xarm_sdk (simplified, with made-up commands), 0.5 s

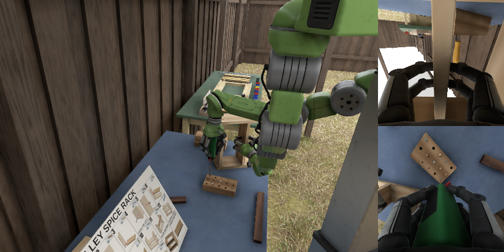R 490 206 172, 1 2 -100, -16 99 2, 18, tips 20 -16 145, 18 18 145, -18 18 146, -18 -18 145. L 607 -22 139, 99 -13 1, 13 99 0, 9, tips 19 12 130, 18 -13 130, -18 -13 130, -18 13 130. Base. Camera -431 646 790, 85 -30 -43, -32 -95 3
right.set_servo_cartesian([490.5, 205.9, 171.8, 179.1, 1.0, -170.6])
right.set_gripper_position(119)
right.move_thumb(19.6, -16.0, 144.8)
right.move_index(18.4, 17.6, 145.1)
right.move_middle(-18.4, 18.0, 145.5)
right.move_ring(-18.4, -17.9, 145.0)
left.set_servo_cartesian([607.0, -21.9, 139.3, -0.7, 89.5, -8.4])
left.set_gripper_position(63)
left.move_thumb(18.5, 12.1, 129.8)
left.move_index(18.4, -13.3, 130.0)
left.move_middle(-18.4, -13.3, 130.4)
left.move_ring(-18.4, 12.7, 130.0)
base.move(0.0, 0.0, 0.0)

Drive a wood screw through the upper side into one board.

right.set_servo_cartesian([490.0, 205.3, 166.8, 179.0, 1.1, -170.6])
right.set_gripper_position(19)
right.move_thumb(18.3, 11.9, 129.8)
right.move_index(19.4, -24.3, 117.2)
right.move_middle(-18.4, -23.9, 119.5)
right.move_ring(-18.4, 23.2, 119.9)
left.set_servo_cartesian([607.1, -22.3, 139.2, -16.8, 89.8, -24.6])
left.set_gripper_position(0)
left.move_thumb(18.4, -8.8, 112.8)
left.move_index(18.4, 18.7, 96.1)
left.move_middle(-18.4, 20.5, 102.2)
left.move_ring(-18.4, -19.4, 105.9)
base.move(0.1, 0.1, 0.0)
